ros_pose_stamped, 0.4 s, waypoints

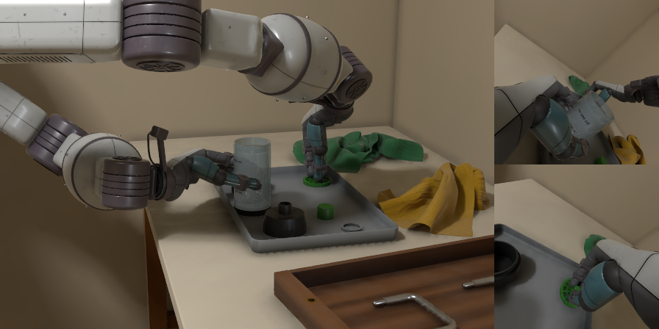R 910 -208 33, 0 0 -100, 31 95 0, 6, tips 21 42 154, 30 70 155, 6 66 154. L 711 -295 70, 91 -33 -24, -34 -94 0, 63, tips 22 -16 153, 30 -99 154, 6 -100 154. Camera 136 -1519 498, 41 87 -29, 91 -42 0
right_pose: {position: {x: 0.9101, y: -0.2078, z: 0.0329}, orientation: {x: -0.156, y: -0.988, z: 0.002, w: 0.002}}
right_gripper: {position: 0.0057}
right_thumb: {thumb_x: 0.0215, thumb_y: 0.0419, thumb_z: 0.1535}
right_index: {index_x: 0.0301, index_y: 0.0697, index_z: 0.1552}
right_middle: {middle_x: 0.0057, middle_y: 0.0663, middle_z: 0.1545}
left_pose: {position: {x: 0.7106, y: -0.2953, z: 0.0705}, orientation: {x: 0.775, y: -0.136, z: 0.607, w: 0.109}}
left_gripper: {position: 0.0627}
left_thumb: {thumb_x: 0.0217, thumb_y: -0.0162, thumb_z: 0.1531}
left_index: {index_x: 0.0298, index_y: -0.0987, index_z: 0.1544}
left_middle: {middle_x: 0.0064, middle_y: -0.0999, middle_z: 0.1544}

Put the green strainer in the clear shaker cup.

right_pose: {position: {x: 0.9101, y: -0.2078, z: 0.0429}, orientation: {x: -0.158, y: -0.987, z: 0.001, w: 0.002}}
right_gripper: {position: 0.0000}
right_thumb: {thumb_x: 0.0215, thumb_y: 0.0499, thumb_z: 0.1515}
right_index: {index_x: 0.0293, index_y: 0.0631, index_z: 0.1532}
right_middle: {middle_x: 0.0057, middle_y: 0.0653, middle_z: 0.1530}
left_pose: {position: {x: 0.7106, y: -0.2944, z: 0.0682}, orientation: {x: 0.776, y: -0.139, z: 0.605, w: 0.109}}
left_gripper: {position: 0.0492}
left_thumb: {thumb_x: 0.0218, thumb_y: -0.0521, thumb_z: 0.1451}
left_index: {index_x: 0.0299, index_y: -0.0756, index_z: 0.1504}
left_middle: {middle_x: 0.0059, middle_y: -0.0868, middle_z: 0.1513}
